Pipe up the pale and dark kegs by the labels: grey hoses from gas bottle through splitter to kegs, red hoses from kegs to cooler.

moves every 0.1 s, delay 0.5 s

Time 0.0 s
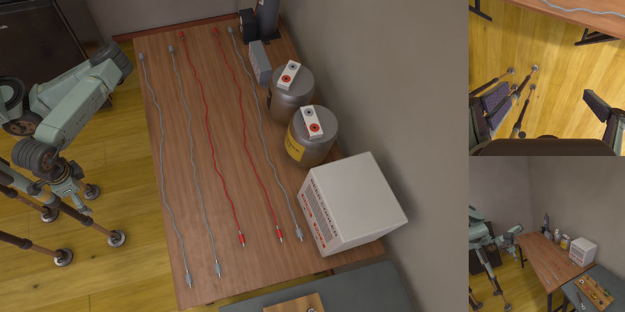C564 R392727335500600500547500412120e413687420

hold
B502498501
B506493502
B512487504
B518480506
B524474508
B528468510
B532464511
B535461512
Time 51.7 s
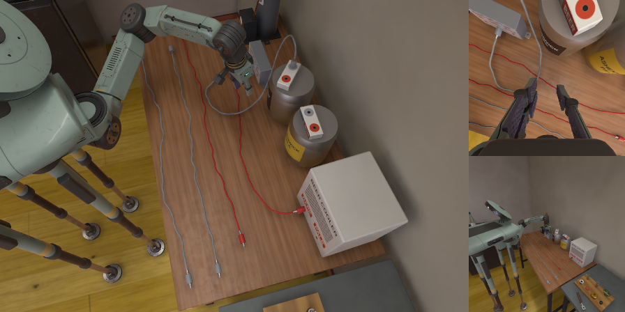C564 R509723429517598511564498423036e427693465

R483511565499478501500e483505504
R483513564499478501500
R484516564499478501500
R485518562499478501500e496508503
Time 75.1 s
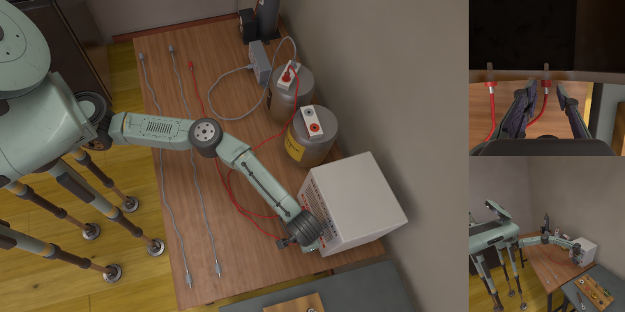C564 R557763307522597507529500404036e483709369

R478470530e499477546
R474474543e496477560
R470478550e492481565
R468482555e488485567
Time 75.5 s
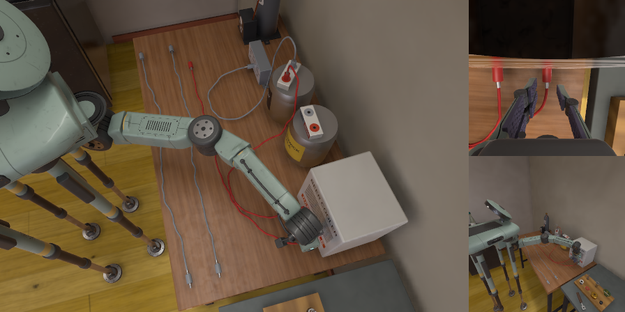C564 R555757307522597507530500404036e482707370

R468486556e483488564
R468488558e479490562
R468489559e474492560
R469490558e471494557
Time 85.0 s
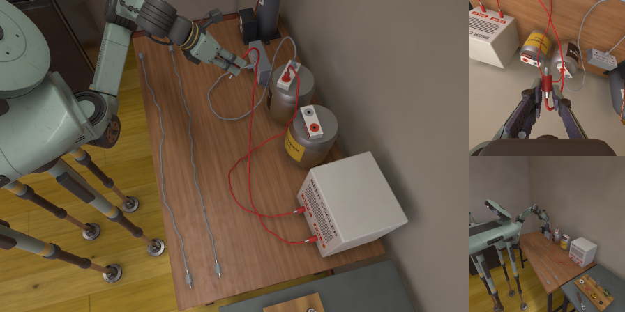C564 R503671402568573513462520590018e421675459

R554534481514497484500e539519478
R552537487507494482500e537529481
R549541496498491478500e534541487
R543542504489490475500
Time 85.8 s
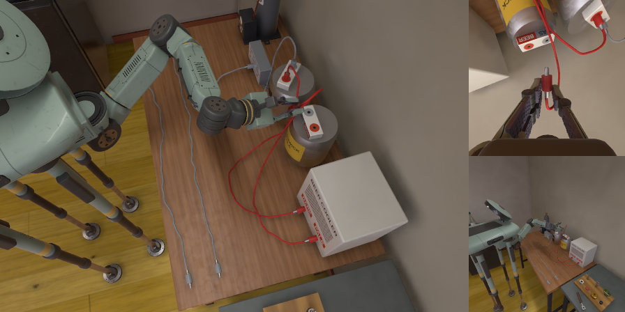C564 R544691381585536537476464590018e457685440

R504506503
hold
hold
hold
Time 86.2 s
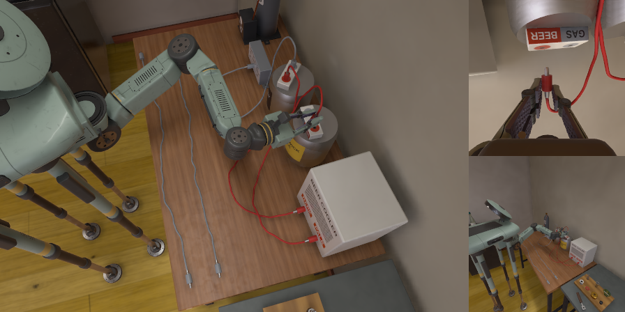C564 R558706383589516543458490590018e465700438

R500499501
hold
hold
hold
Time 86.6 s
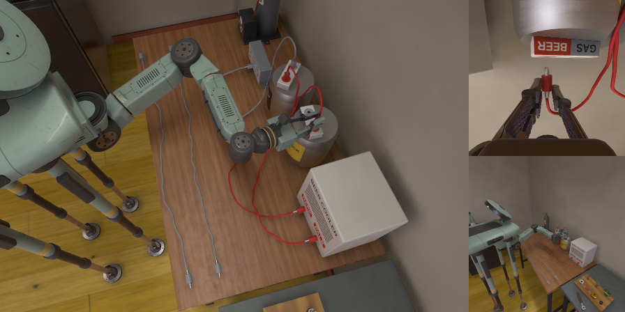C564 R561709384589512544456500590018e466704438

hold
hold
R500500501
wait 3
R501507500
R502513501
R501515500
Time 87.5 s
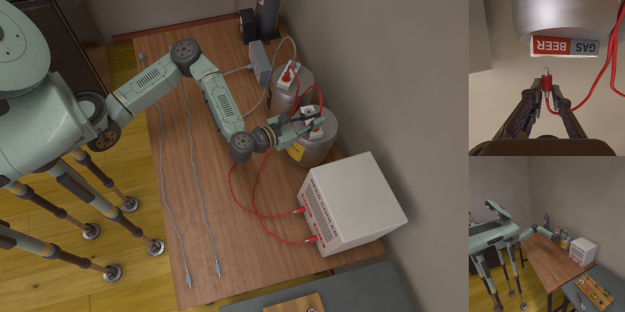C564 R561709384589512544456500590018e466704439

R500513500
R500511500499500501500
R501512501499500502500
R502515501499500503500
R502517502500500504500
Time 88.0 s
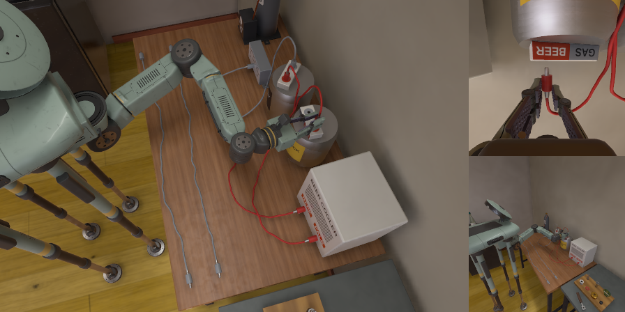C564 R561711385589512544456500590018e466705439

R502519502499500505500
R502522502
R502522502499499506500
R502517502
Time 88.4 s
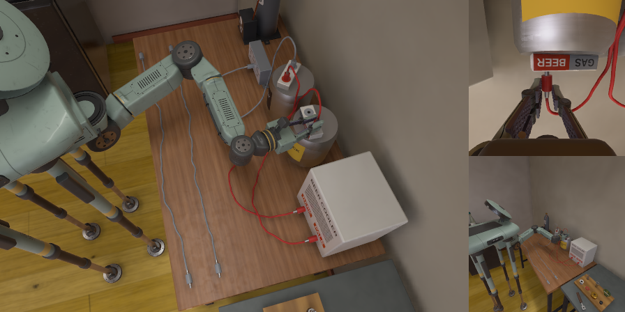C564 R561715385589512544456500590018e467707439

R502512502499500504500
R501507501500500502500
R501503501500500501500
R501500501
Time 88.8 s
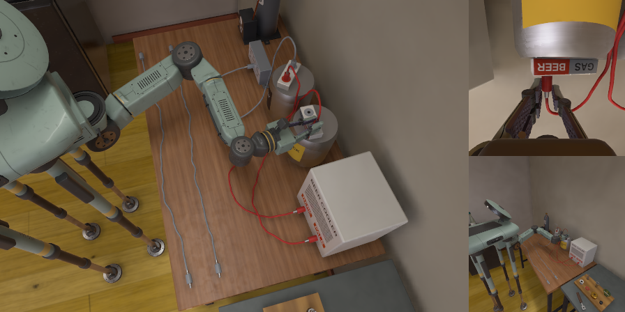C564 R561717384589512543456501590018e467708439

R501499501500500500500
hold
hold
R501499501501500500518
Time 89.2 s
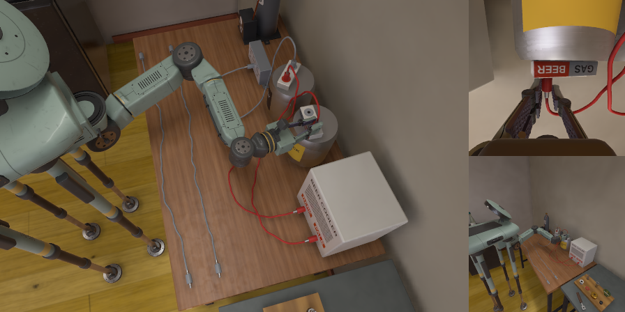C564 R561717384589512543456501590018e467708439

hold
hold
hold
hold
hold
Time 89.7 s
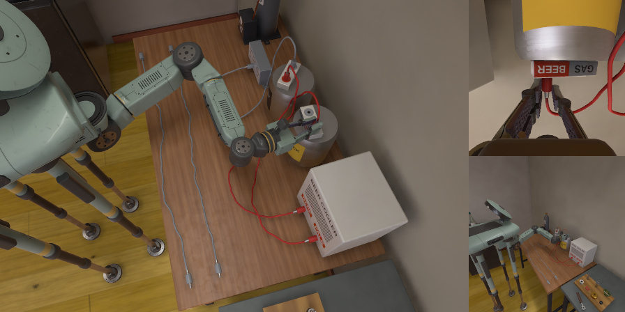C564 R561717384589512543456501590018e467708439

hold
hold
R498500499
R492499496
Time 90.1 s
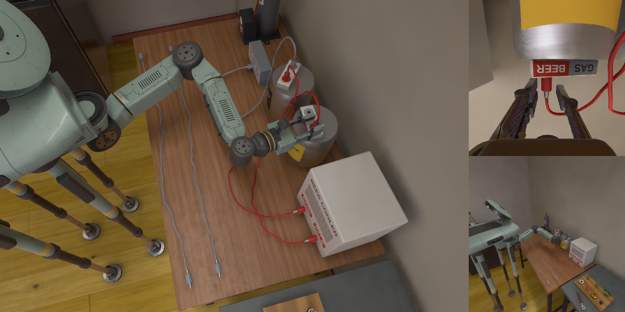C564 R561717385589512544456500590035e467708439

R484498492
R474496487499500501500
R465496482497499504500
R457496478494499512500e503490493
R451496475489500520500e501476489
R448496471483499523500e498464488
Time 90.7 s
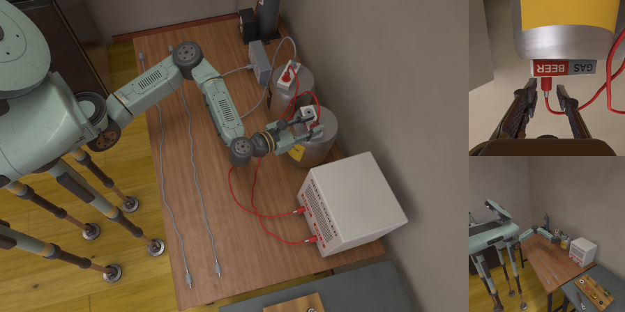C564 R560717384589512544456500590036e467708439

R447499465477498523500e497461485
R452506457471494517500e499466482
R457512450466490512500e504477478
R462516444464486511500e512492473
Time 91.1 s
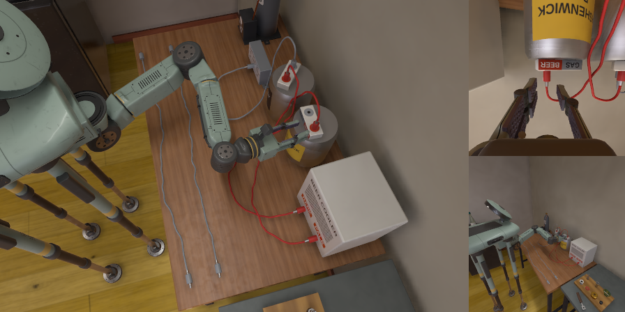C564 R546715377588520543456500590036e467706438

R465519442465484513500e516500469
R467522440467481515500e517502467
R469522440470479516500e520511465
R470524439472478518500e522520462
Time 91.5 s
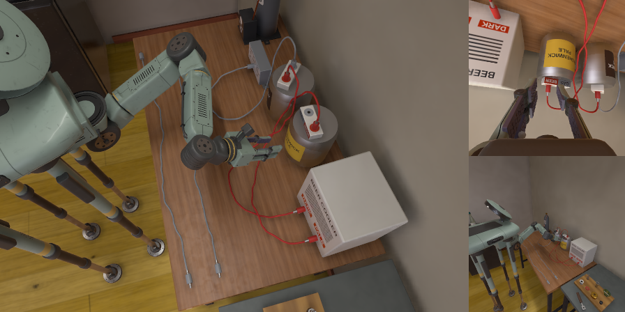C564 R524715363576557533452515586036e466691432

R471526439475477520500e516511464
R473528441478475521500e512508464
R473529442481474522500e513517462
R475533446485475522500e514528463
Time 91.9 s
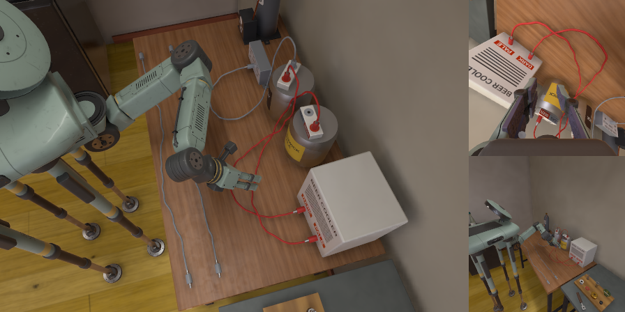C564 R509723340559580514430541558036e472689420

R478536452489477521500e512531466
R482541462493482517500e509530474
R489541476496489510500
R495534488498495504500
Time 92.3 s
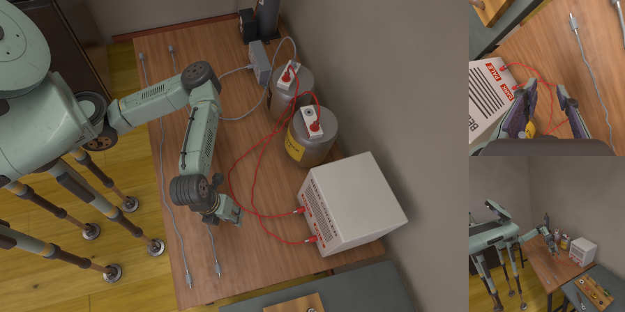C564 R497733314533595498407532516036e479694404

R499523497499499501500
R500512500
hold
hold
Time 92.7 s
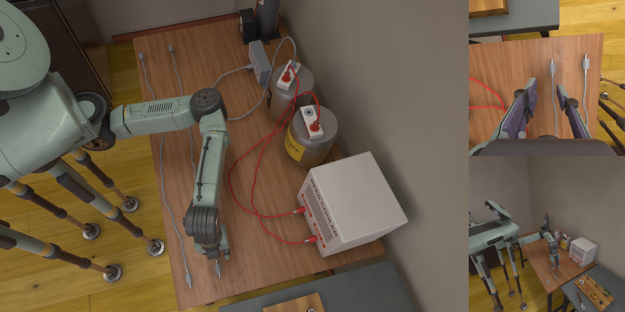C564 R487748294506599490402504481036e484705390

hold
hold
R500504500500500500492
R501509500
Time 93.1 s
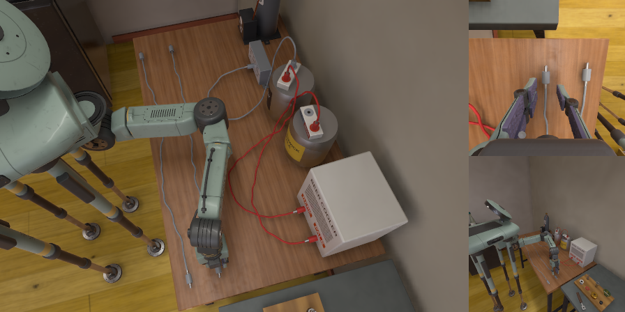C564 R486759291503599488403500476036e485712388

R501515500500501500500
R501519500e501508501
R501520500500501500500e500506502
R501516500e500505503
R500512501e500506502
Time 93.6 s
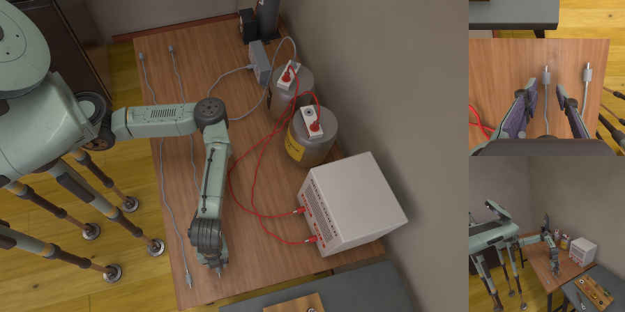C564 R486760291503599488403500476032e485712388

R500506500e501504501
hold
hold
hold
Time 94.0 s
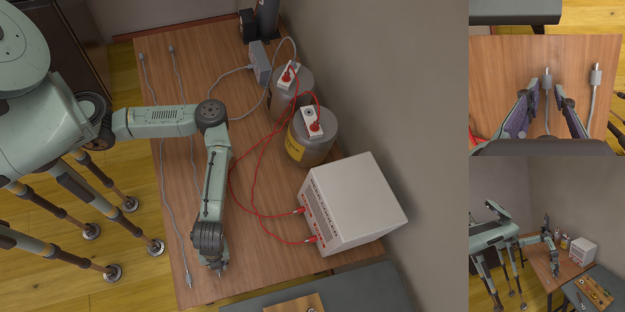C564 R487767291503599488403500477028e485715389

R500500500500500500482
hold
hold
hold
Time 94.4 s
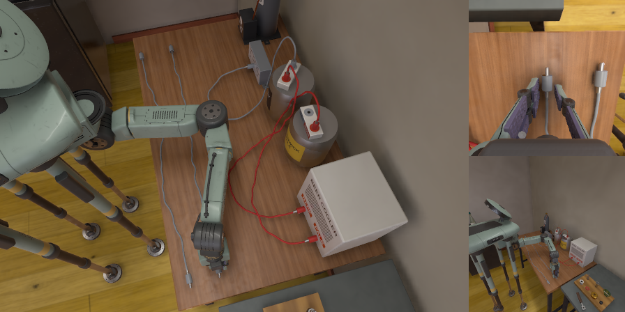C564 R487770292503599488403500478028e485717389

hold
hold
hold
hold
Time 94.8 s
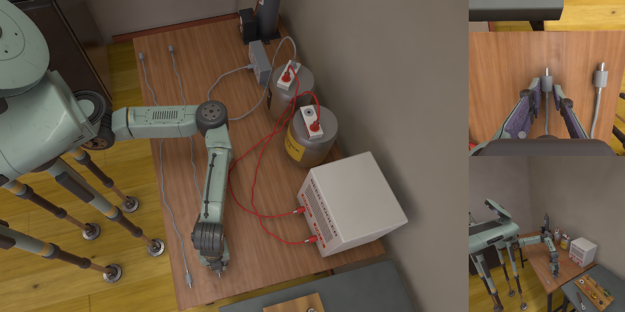C564 R487770292503599488403500478023e485717389

R500493500
R500484501
R501473503500501499500
R504464507500502498500
R509460518501505494500e496474516
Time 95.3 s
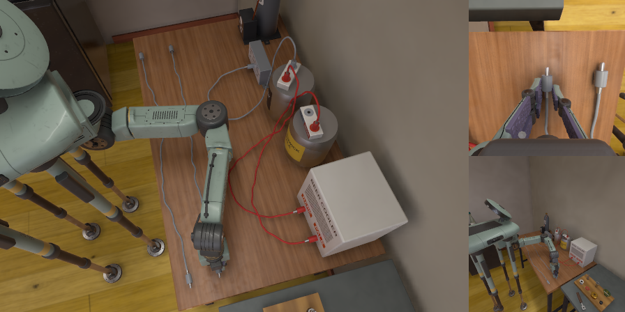C564 R487770292503599488403500478018e485717389

R516460530502510488500
R521463542504515481500
R525466548507518477500
R527470551511520475500e484472543
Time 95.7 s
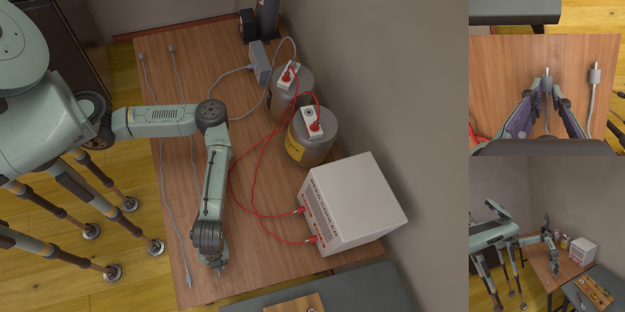C564 R487764292503599488402501478018e485715389

R527472552514519475500e481473542
R528473553517518476500e477472541
R529474555520516477500e474473540
R528476554522514478500e473475534
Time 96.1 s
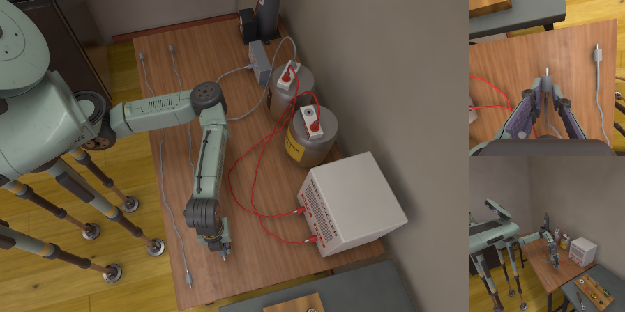C564 R493748303518598489402517492018e483704400

R529476555526513479500e476485533
R529477555528511481500e479493529
R529478555530509482500e481498526
R530478554532507483500e481496523
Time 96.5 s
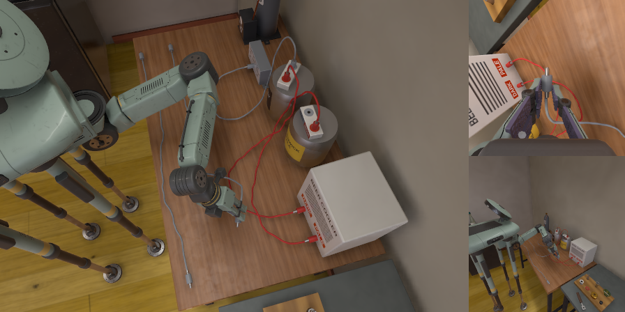C564 R505735326550586496417549525018e475693418

R530478554533505485500e483499521
R532479554534502487500e485499517
R532481552534500488500e487501514
R535483551533498490500e492509513
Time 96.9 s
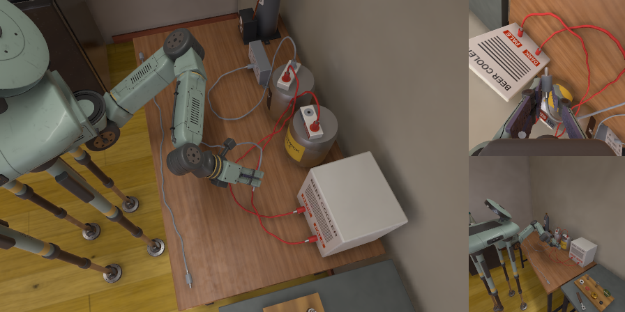C564 R515726346572569509438557554018e464686432

R535486546527497493500e497517512
R535492537518497496500e498514510
R534497528510498498500
R531501519504500499500
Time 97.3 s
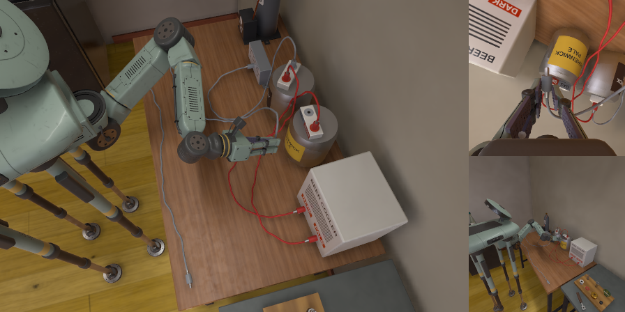C564 R530716372587539529457533584018e457686442

R528503515
R523503511
R517502508
R509501503
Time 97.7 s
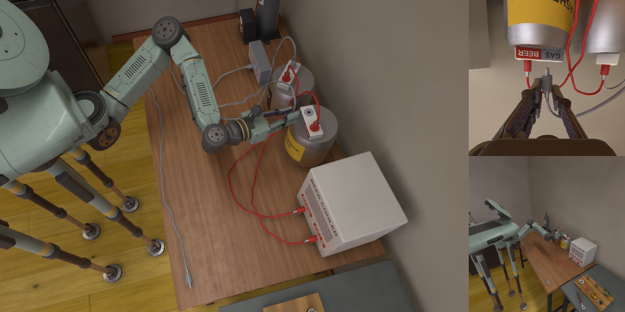C564 R544710391589515543456503590018e454690447

hold
hold
hold
hold
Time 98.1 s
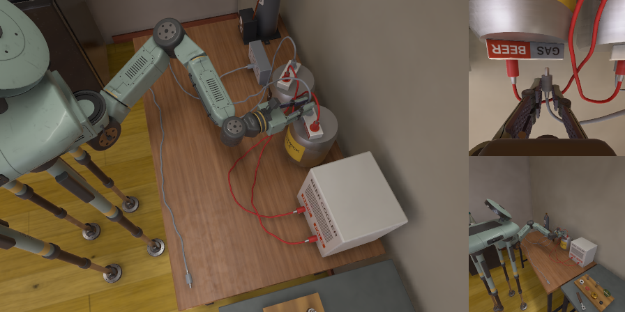C564 R556711398589512544456500590018e454692448

hold
hold
hold
hold
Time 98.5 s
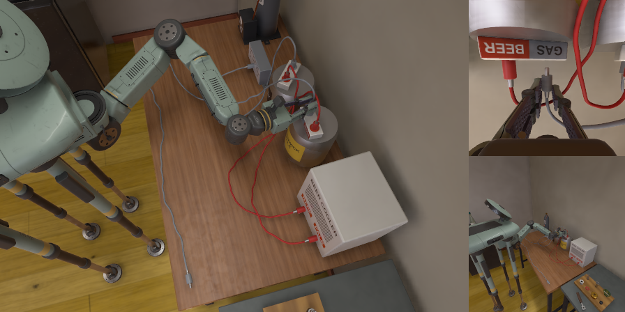C564 R558711399589512544456500590018e455693448

hold
R500504500
R501508500
R501511500
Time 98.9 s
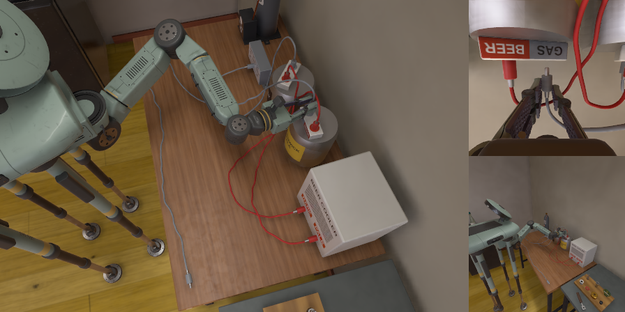C564 R558711399589512544456500590018e455693448

R500511500
R499511500500500501500
R501513501500500502500
R501515501499500503500
